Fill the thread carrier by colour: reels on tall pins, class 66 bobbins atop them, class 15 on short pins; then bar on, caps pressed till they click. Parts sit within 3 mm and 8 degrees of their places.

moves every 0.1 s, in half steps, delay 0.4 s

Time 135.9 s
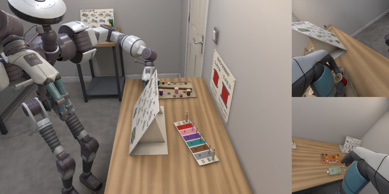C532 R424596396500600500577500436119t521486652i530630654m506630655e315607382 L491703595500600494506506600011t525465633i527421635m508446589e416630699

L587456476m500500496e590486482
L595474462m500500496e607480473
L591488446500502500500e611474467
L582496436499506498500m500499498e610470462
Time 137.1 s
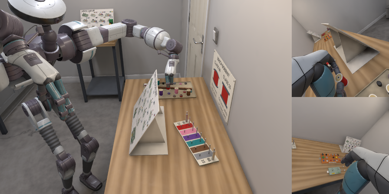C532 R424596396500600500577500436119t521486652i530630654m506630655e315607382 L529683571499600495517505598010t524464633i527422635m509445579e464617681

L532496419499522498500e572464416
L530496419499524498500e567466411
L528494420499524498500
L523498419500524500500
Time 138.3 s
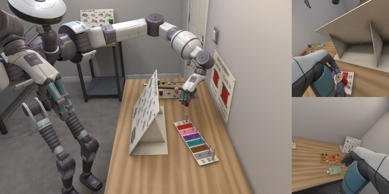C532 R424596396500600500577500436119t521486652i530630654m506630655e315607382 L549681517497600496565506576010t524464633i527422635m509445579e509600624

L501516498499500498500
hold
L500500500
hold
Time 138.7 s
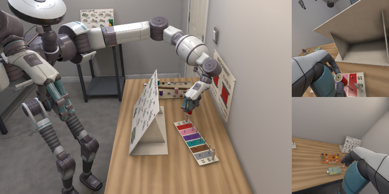C532 R424596395500600500577500436119t521486652i530630654m506630655e315607382 L551684503496600496573506568010t524464633i527422635m509445579e514601607

hold
L500506500
L502514499
L502516499
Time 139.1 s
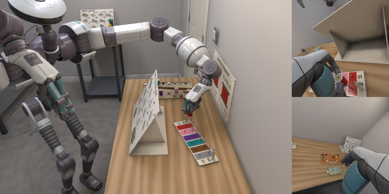C532 R424596396500600500577500436119t521486652i530630654m506630655e315607382 L551686503497600496573505568010t524464633i527422635m509445579e514602607

L499516498
L498526499
L500542500
L500558500e504520484
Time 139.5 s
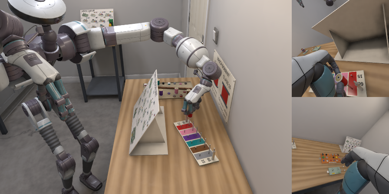C532 R424596396500600500577500436119t521486652i530630654m506630655e315607382 L551688503497600496573505568010t524464633i527422635m509445579e514603606

L500564500
L500546500
L500522500
hold
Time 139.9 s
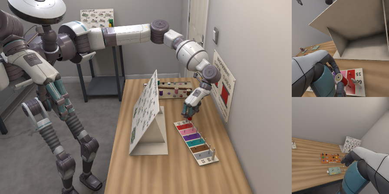C532 R424596396500600500577500436119t521486652i530630654m506630655e315607382 L551695503496600496573505568010t524464633i527422635m509445579e515607604

hold
hold
hold
Lt501498499i500502499
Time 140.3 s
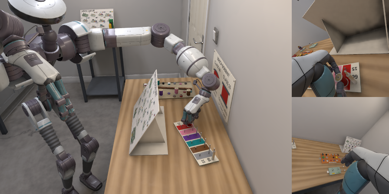C532 R424596396500600500577500436119t521486652i530630654m506630655e315607382 L551704502496600496573505568010t524464633i527422635m509445579e515610603

Lt500501500i500501500
Li500499500
Lt500501500
Lt500501500i500499500
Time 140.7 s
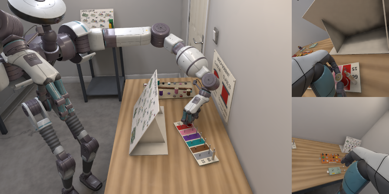C532 R424596396500600500577500436119t521486652i530630654m506630655e315607382 L551704502497600496573505568011t524464633i527421635m509445579e515610603

L500502500t500502500i500499500
Lt500505500i500496500
Li500495500
Lt500502500i499496500m500501503
Lm500500507
L500490500m500500507
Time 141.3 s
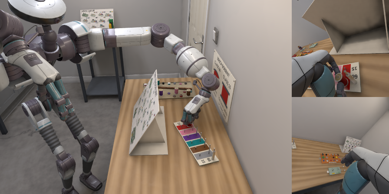C532 R424596396500600500577500436119t521486652i530630654m506630655e315607382 L551704502497600496573505568015t524467633i527419635m509445579e515610603

L500474500m500500508
L496452507m500500507
L490434524e493462535
L482440548501498502500m500500503
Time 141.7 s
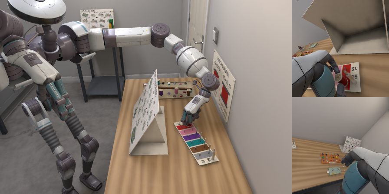C532 R424596396500600500577500436119t521486652i530630654m506630655e315607382 L551703502497600496573505568019t524469633i526415635m509446585e515610603

L478466579
L476492602501498502500m500500501
L481498607501496502500e466502596
L486500608e461496592
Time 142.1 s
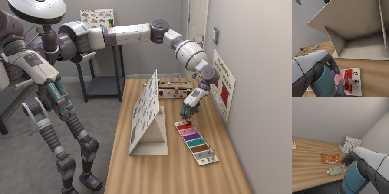C532 R424596396500600500577500436119t521486652i530630654m506630655e315607382 L549692506497600496573505568019t524469633i526415635m509446592e514605608

L488502607501498502500
L489500605
L490504608501498502500
L494498607
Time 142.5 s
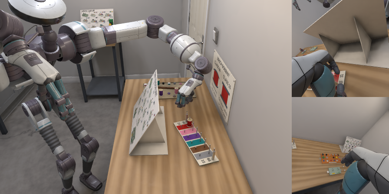C532 R424596396500600500577500436119t521486652i530630654m506630655e315608382 L545690531497600496571505570018t524469633i526415635m508446593e505604633

L497498609502498501500
L496500607502498501500
L498500606
L502504605500498500500
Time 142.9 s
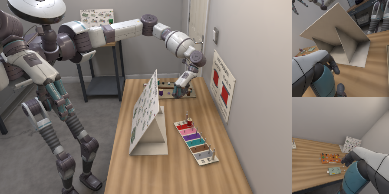C532 R424596396501600500577500436119t521486652i530630654m506630655e315607382 L543690554497600495570506571018t524469633i526415635m508446593e495606651

L503510601
L501520587
L503532563502498501500
L502536539
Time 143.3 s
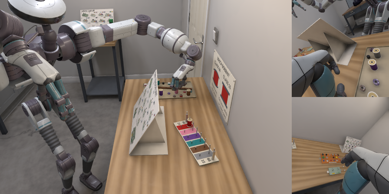C532 R424596396501600500577500436119t521486652i530630654m506630655e315607382 L542690577497600495569506572018t524469633i526415635m508446593e484609665

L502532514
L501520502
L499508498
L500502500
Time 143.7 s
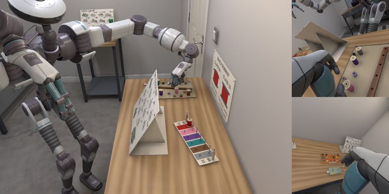C532 R424596396501600500577500436119t521486652i530630654m506630655e315607382 L543696592496600495568506573018t524469633i526415635m508446593e479610670

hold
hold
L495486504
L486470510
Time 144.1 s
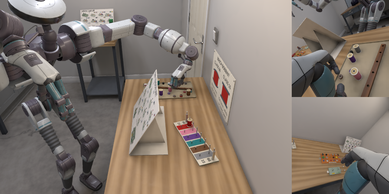C532 R424596396500600500577500436119t521486652i530630654m506630655e315607382 L543699592496600496568506573018t524469633i526415635m508446593e480610669

L467458524e458510534
L449462535e442518545
L455496531e456516535
L474534519e481508514
L488546509
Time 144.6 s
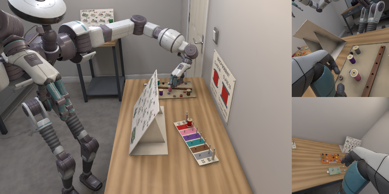C532 R424596396500600500577500436119t521486652i530630654m506630655e315607382 L541695594496600496568506573018t524469633i526415635m508446593e475611673

L500530500
L501514498
hold
hold
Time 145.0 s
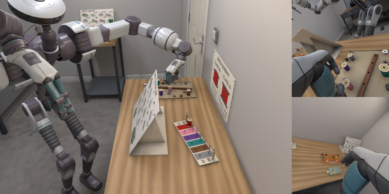C532 R423596396501600500577500436119t521486652i530630654m506630655e315607382 L533696600497600496568505573018t524469633i526415635m508446593e469613678

hold
L500508500
L498516501
L498520501
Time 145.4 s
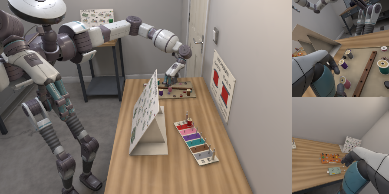C532 R424596396500600500577500436119t521486652i530630654m506630655e315607382 L533699600496600496568506573018t524469633i526415635m508446593e469613678

L500520500
L500518500
L500512500
L500506500
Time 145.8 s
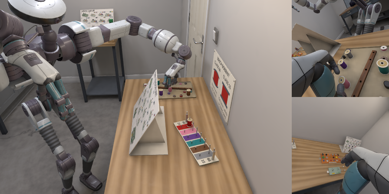C532 R424596396500600500577500436119t521486652i530630654m506630655e315607382 L532701600496600496568506573018t524469633i526415635m508446593e470613678

L500504500
hold
hold
hold
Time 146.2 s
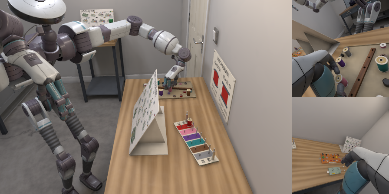C532 R424596396500600500577500436119t521486652i530630654m506630655e315607382 L532704600496600496568506573018t524469633i526415635m508446593e471613677

Lt500497500i500503500
Lt500495500i500505500
hold
Li501505500
Li501505500
Lt500503500i500501500
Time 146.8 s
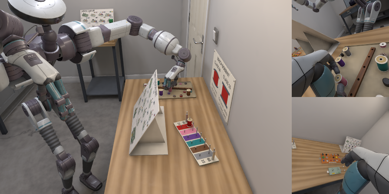C532 R424596396500600500577500436119t521486652i530630654m506630655e315607382 L532705600496600496568506573018t524469633i526415635m508446593e471613677

Lt500500499i500501499m500500498
Lt500497499i500502498m500501496
L502492499
L502476499t501495499i501504499m500500496
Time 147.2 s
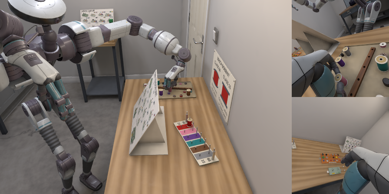C532 R424596396500600500577500436119t521486652i530630654m506630655e315607382 L532705600496600496568506573011t524465633i526421635m508446593e471613677

L503462487m500500496
L505452464i501505499m500500496
L512454437t500496499m500500496
L518466414500502500500m500500496
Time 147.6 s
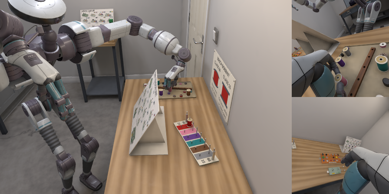C532 R424596396500600500577500436119t521486652i530630654m506630655e315607382 L533703600496600496568506573010t524465633i526421635m509446589e470613677

L521476403m500500496
L521484401
L519486402m500499497
L519484402e555480443
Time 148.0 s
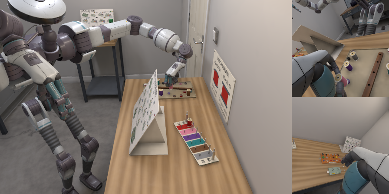C532 R424596396500600500577500436119t521486652i530630654m506630655e315607382 L534694590496600496568506573010t524464633i527422635m509446584e476611673

L519484402e552478438
L521484401e549480437
L519488404e548484433
L519486402e544486432
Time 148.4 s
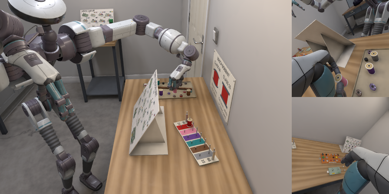C532 R424596396500600500577500436119t521486652i530630654m506630655e315607382 L538691571496600496569505572010t524464633i527422635m509446581e485609664

L521484401e543486428
L519484402e542488424
L519486402e539488421
L521486401e534488420
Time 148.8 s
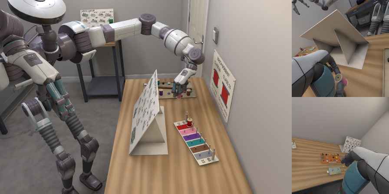C532 R424596396500600500577500436119t521486652i530630654m506630655e315607382 L543687546496600496569505572010t524464633i527422635m509445579e499604645

L521486401e530488419
Re502504499 L519490404e527494416
L519494404e524496415
L518502408e521506418
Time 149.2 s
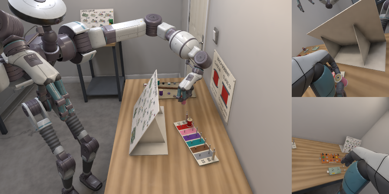C532 R424596396500600500577500436119t521486652i530630654m506630655e315608382 L546684527496600496569506572010t524464633i527422635m509445579e506602631

L518508421e515508427
L511524443e511510441
L507524465
L503528487
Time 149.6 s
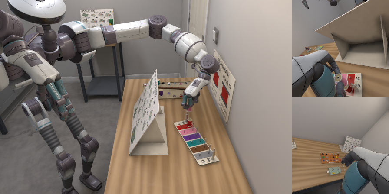C532 R424596396500600500577500436119t521486652i530630654m506630655e315608382 L551681503496600496569506572010t524464633i527422635m509445579e514600607

L502518499t501495498m500499499
hold
hold
hold
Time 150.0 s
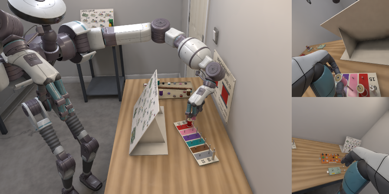C532 R424596396500600500577500436119t521486652i530630654m506630655e315608382 L553686492496600496569506572010t524464633i527422635m509445579e516603597

hold
L500504500
L501506502
L501510502
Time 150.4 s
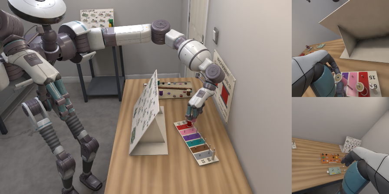C532 R424596396500600500577500436119t521486652i530630654m506630655e315608382 L553687492496600496569506572011t524464633i527422635m509444578e516603597

L502514499
L500528500
L500542500
L500558500
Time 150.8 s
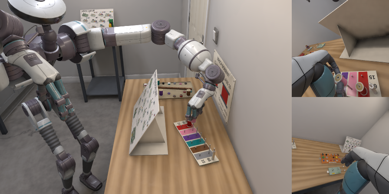C532 R424596396500600500577500436119t521486652i530630654m506630655e315608382 L553688492497600496569506572011t524464633i527422635m509444578e516604597

L502562499e499544496
L501546502e499534498
L500522500e498514501
hold
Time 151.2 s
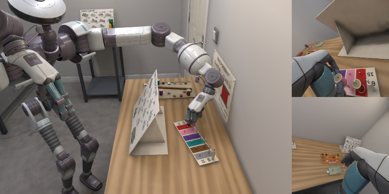C532 R424596396500600500577500436119t521486652i530630654m506630655e315608382 L553697492496600496569506572011t524464633i527422635m509444578e516609596

L498502501
hold
hold
Lt501497500i500504499
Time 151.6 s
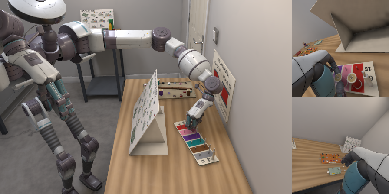C532 R424596396500600500577500436119t521486652i530630654m506630655e315608382 L554704492496600496569506572011t525464632i527422635m509444578e516614595

Lt500499500i500501500
Lt500501500i500499500
hold
Lt500501500i500499500
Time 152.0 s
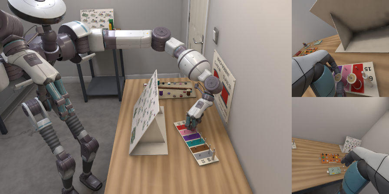C532 R424596396500600500577500436119t521486652i530630654m506630655e315608382 L553704492496600496569506572011t525464632i527422635m509444578e516614595

Lt500502500i500499500
Lt500504501i500497500
Lt500506501i500495499
Lt500503500m500501502
Lt500500499i499497500m500501507
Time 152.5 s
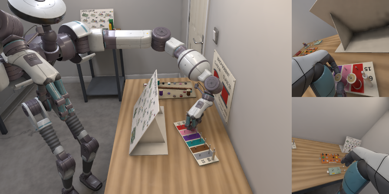C532 R424596396500600500577500436119t521486652i530630654m506630655e315608382 L553704492496600496569506572013t525466633i526420635m509444578e516614595

L500496500t500498500
L500482500m500500507
L501462502m500500507
L498440515m500500507e497470528
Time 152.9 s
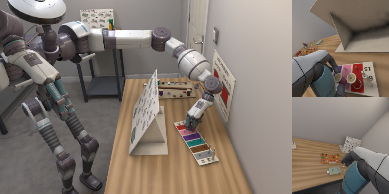C532 R424596396500600500577500436119t521486652i530630654m506630655e315608382 L553704492496600496569506572020t525470633i526415635m509445581e516614595

L492426533e494458545
L488430561e487464572
L482448586500498500500m500500501e480474593
L478470601e472484603
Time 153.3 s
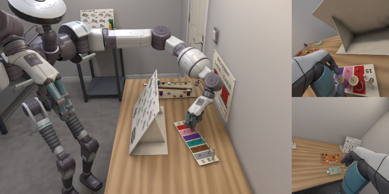C532 R424596396500600500577500436119t521486652i530630654m506630655e315608382 L553696493497600496569505572018t524469633i525415635m509446590e515610598

L477480606501498502500e468494602
L477488604501496504500e464500597
L475494604501496502500e461502594
L473496605e455506593
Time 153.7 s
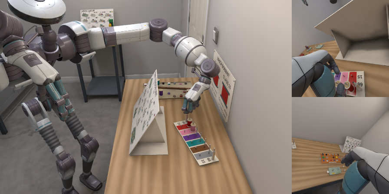C532 R424596396500600501577500436119t521486652i530630654m506630655e315608382 L550685507498600495568505573018t525468633i525415635m509445592e513605612

L471502605501496502500e449510593
L472500603501494502500
L468506604
L466508605501496502500
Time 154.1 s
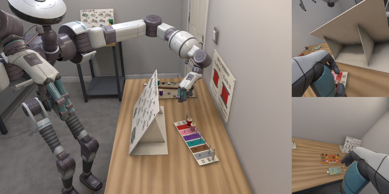C532 R424596396500600500577500436119t521486652i530630654m506630655e315608382 L545683530498600495566505575018t525468633i525415635m509445593e505604634

L467506600501494502500
L463506599501494502500
L460506598501494502500
L456506597501492502500e419520568
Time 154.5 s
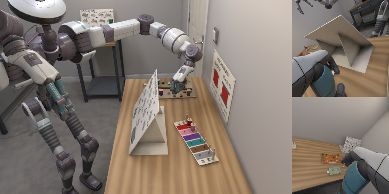C532 R424596396500600500577500436119t521486652i530630654m506630655e315608382 L539683553498600495564505577018t525468633i525415635m509445593e493606655

L450510590502492501500e416524564
L441520572502492501500e420520557
L438532552501494502500e428514547
L453548525501496502500e457510526
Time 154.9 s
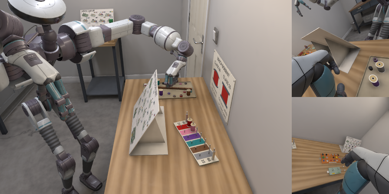C532 R424596396501600500577500436119t521486652i530630654m506630655e315608382 L529685578498600494559506581018t525468633i525415635m509445593e472611676

L478554502
L494546493
L501532496
L500514500
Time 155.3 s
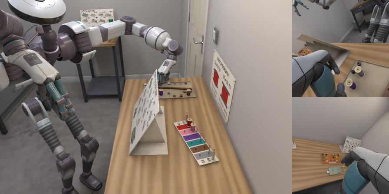C532 R424596396501600500577500436119t521486652i530630654m506630655e315608382 L518690590498600495555506583018t525468633i525415635m509445593e459614685

hold
hold
hold
hold
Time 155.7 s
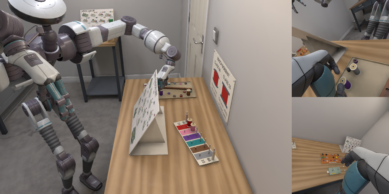C532 R424596396500600500577500436119t521486652i530630654m506630655e315608382 L516699589497600495555506583018t525468633i525415635m509445593e459614685

hold
L502502499
L501500498
hold
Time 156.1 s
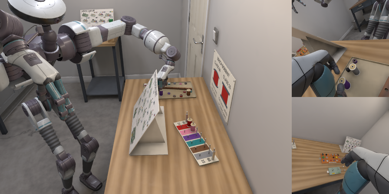C532 R424596396500600500577500436119t521486652i530630654m506630655e315608382 L516699589497600495555506583018t525468633i525415635m509445593e459614685

L500500500
hold
hold
L500508500
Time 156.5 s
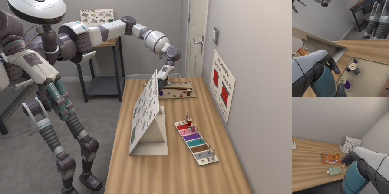C532 R424596396500600500577500436119t521486652i530630654m506630655e315608382 L516699589497600495555506583018t525468633i525415635m509445593e459614685

L500516500
L500520500
L500520500
L501518502
L501512502
L500508500
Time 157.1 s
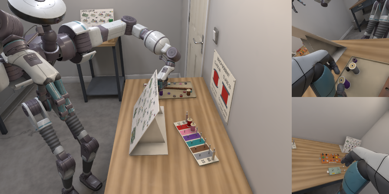C532 R424596396500600500577500436119t521486652i530630654m506630655e315608382 L516701589497600495555506583018t525468633i525415635m509445593e460614684

hold
hold
hold
hold
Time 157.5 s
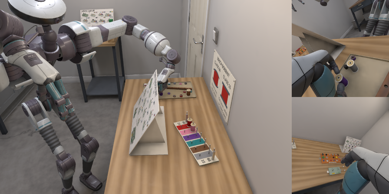C532 R424596396500600500577500436119t521486652i530630654m506630655e315608382 L516705589497600495555506583018t525468633i525415635m509445593e461614684

hold
L498500501
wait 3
Lt499497500i500503500
Lt500495500i501505500
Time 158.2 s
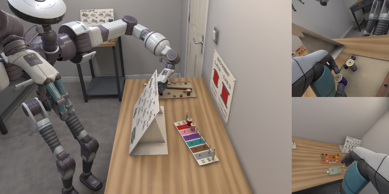C532 R424596396500600500577500436119t521486652i530630654m506630655e315608382 L516705589497600495555506583018t525468633i525415635m509445593e461614684

hold
Lt500497500i501505500
Li500505500
Lt500502499i500501499
Lt500500498i500502498m500500497
Lt501497498i501503498m500501496
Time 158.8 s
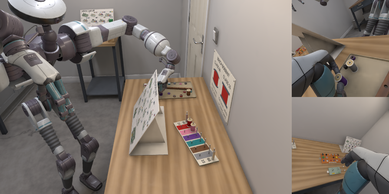C532 R424596396500600500577500436119t521486652i530630654m506630655e315608382 L516705589497600495555506583012t524465634i526419635m509445593e461614684

L500492500
L500476500t500496499i500504499m500500496
L510458497t500496499i500504499m500500496
L527442493m500500496
